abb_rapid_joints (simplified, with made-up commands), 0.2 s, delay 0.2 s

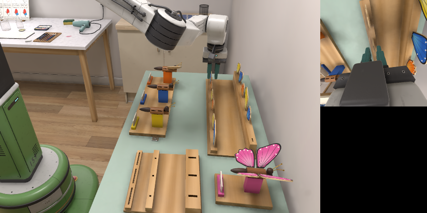R joints 34 66 -105 99 64 -76 -13, 830 129 98, 1 7 -100, 99 -12 0, 20. Torso joints 605. Base. Camera 630 -910 638, -2 83 -56, 100 2 -2
MoveAbsJ [34.0,65.5,-104.8,98.9,64.0,-76.3,-13.2], v10, fine, tool0;
g_MoveTo 19.7;
Set_torso [605.0];
Set_base [0.0,0.0,0.0];

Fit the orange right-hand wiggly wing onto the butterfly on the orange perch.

MoveAbsJ [33.6,65.5,-105.6,98.0,63.8,-75.1,-13.2], v20, fine, tool0;
